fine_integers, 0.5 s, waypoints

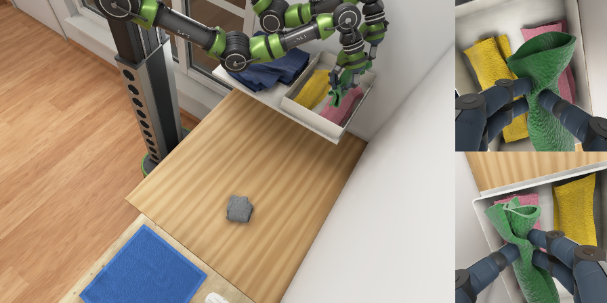R 718 63 519, 0 0 -100, -97 25 -1, 6, tips 0 -18 145, 12 5 147, -12 5 146. L 736 232 523, 0 1 -100, 89 -46 0, 6, tips 0 16 146, 12 -7 147, -12 -7 147. Base. Camera 702 -770 1241, -22 47 -85, 87 49 5
71751,6339,51911,-19284,24770,-79,644,0,-1831,14474,1151,496,14667,-1152,549,14624,73592,23207,52307,-26803,-16294,-59,607,0,1600,14553,1151,-695,14653,-1152,-739,14714,0,0,0

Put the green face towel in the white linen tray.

71826,6922,51864,-19312,24778,-111,0,0,-906,14161,1152,-282,14336,-1151,-142,14328,73686,23816,52162,-26806,-16330,-23,0,0,447,14122,1151,47,14315,-1151,213,14330,16,59,7
